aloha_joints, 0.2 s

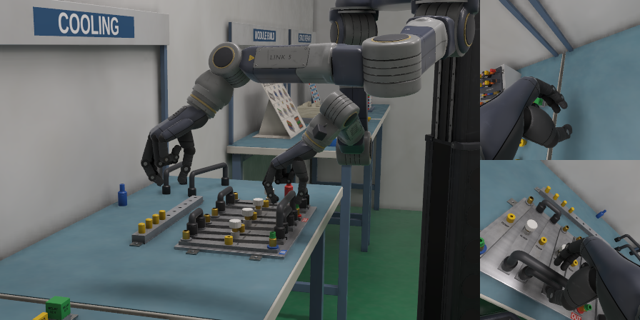R joints -87 5 28 107 -42 -106 75, 324 -17 93, 1 -1 -100, 87 -50 1, 38, tips 14 20 125, 24 73 125, 7 73 125, -10 40 66, -21 39 60. L joints 40 78 -90 81 51 -61 48, 622 187 198, 0 0 -100, -100 1 0, 26, tips 15 -26 124, 24 -67 126, 7 -68 126, -9 -40 65, -22 -38 59. Torso joints 671. Base. Camera 788 1361 440, -24 -95 -18, -97 25 0
[0.697, 1.366, -1.568, 1.412, 0.897, -1.069, 0.838, 0.27, 0.015, -0.026, 0.124, 0.024, -0.067, 0.126, 0.007, -0.068, 0.126, -0.009, -0.040, 0.065, -0.022, -0.038, 0.059, -1.510, 0.080, 0.481, 1.874, -0.726, -1.847, 1.311, 0.40, 0.014, 0.020, 0.125, 0.024, 0.073, 0.125, 0.007, 0.073, 0.125, -0.010, 0.040, 0.066, -0.021, 0.039, 0.060, 0.671, 0.000, 0.000, 0.000]

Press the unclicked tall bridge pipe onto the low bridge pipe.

[0.697, 1.366, -1.568, 1.412, 0.897, -1.069, 0.838, 0.28, 0.015, -0.027, 0.124, 0.024, -0.067, 0.126, 0.007, -0.068, 0.125, -0.009, -0.040, 0.065, -0.021, -0.038, 0.059, -1.510, 0.076, 0.481, 1.877, -0.723, -1.847, 1.313, 0.40, 0.015, 0.020, 0.125, 0.024, 0.074, 0.125, 0.007, 0.073, 0.125, -0.010, 0.040, 0.066, -0.021, 0.039, 0.060, 0.671, 0.000, 0.000, 0.000]
